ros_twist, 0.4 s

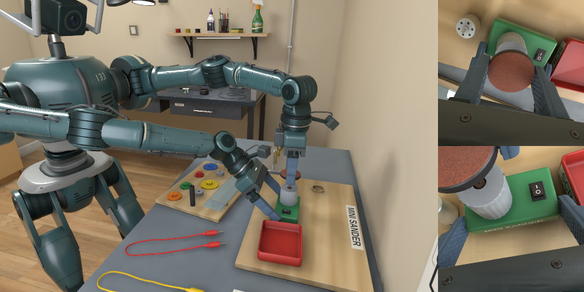R 619 212 40, 68 27 -68, 37 -93 1, 103. L 634 235 121, 0 -1 -100, 48 -88 1, 48. Base. Camera 904 -366 469, -59 71 -39, 77 64 -1

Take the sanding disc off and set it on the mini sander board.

right_twist: {linear: {x: 0.000, y: 0.000, z: 0.000}, angular: {x: 0.00, y: 0.00, z: 0.00}}
right_gripper: {position: 0.094}
left_twist: {linear: {x: -0.001, y: 0.000, z: 0.033}, angular: {x: 0.00, y: 0.00, z: 0.00}}
left_gripper: {position: 0.039}
cmd_vel: {linear: {x: 0.000, y: 0.000}, angular: {z: 0.000}}
